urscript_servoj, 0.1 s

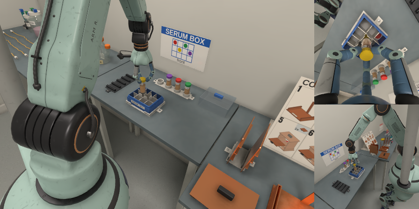R joints -34 24 109 -7 41 18, 377 257 141, 0 0 -100, 94 34 0, 26, tips 0 -21 146, 17 10 146, -19 11 146. Torso joints 281. Base. Camera -40 -302 601, 51 55 -67, 75 -66 3
servoj([-0.5847, 0.4204, 1.9035, -0.1140, 0.7093, 0.3186])
rq_move(208)
set_thumb([0.000, -0.021, 0.146])
set_index([0.017, 0.010, 0.146])
set_middle([-0.019, 0.011, 0.146])
set_torso([0.281])
set_base([0.000, 0.000, 0.0000])

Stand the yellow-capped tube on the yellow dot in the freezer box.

servoj([-0.5876, 0.4426, 1.9097, -0.1250, 0.6811, 0.3307])
rq_move(234)
set_thumb([0.000, -0.013, 0.142])
set_index([0.005, 0.003, 0.140])
set_middle([-0.007, 0.005, 0.140])
